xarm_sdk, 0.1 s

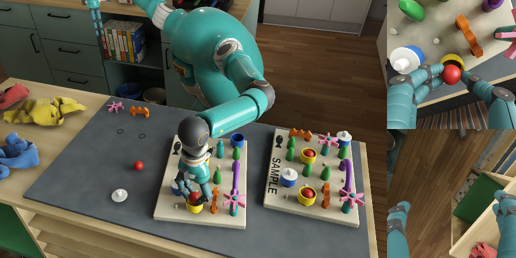R 364 -377 1057, 0 1 -100, 32 95 1, 126, tips 0 -75 146, 12 74 147, -12 74 147. L 509 598 944, 0 -1 -100, -20 98 -1, 24, tips 0 21 145, 12 -20 146, -12 -19 146. Base. Camera 820 1061 1661, -43 -63 -65, -82 57 -2
right.set_servo_cartesian([363.7, -377.1, 1057.2, 179.6, -0.1, 161.4])
right.set_gripper_position(850)
right.move_thumb(0.0, -74.9, 145.6)
right.move_index(11.5, 73.6, 146.7)
right.move_middle(-11.5, 73.6, 146.7)
left.set_servo_cartesian([508.9, 597.9, 944.0, -179.4, -0.2, -168.3])
left.set_gripper_position(159)
left.move_thumb(0.0, 21.3, 145.0)
left.move_index(11.5, -19.6, 145.9)
left.move_middle(-11.5, -19.2, 146.4)
base.move(0.0, 0.0, 0.0)

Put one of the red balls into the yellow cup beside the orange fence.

left.set_servo_cartesian([509.0, 597.7, 944.1, -179.4, -0.2, -168.3])
left.set_gripper_position(60)
left.move_thumb(0.0, 14.3, 142.9)
left.move_index(11.5, -15.7, 144.9)
left.move_middle(-11.5, -14.2, 144.4)
